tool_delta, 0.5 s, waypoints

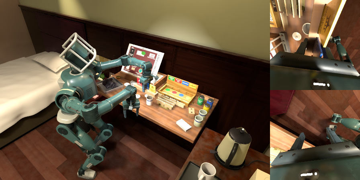R -24 833 887, 0 100 0, -97 0 -23, 74. L 91 788 1139, 0 100 0, -69 1 -72, 48. Base. Camera 1239, 0 57 82, 100 0 0

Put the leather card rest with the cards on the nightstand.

R500500500 L311438496500500500490 B500500500
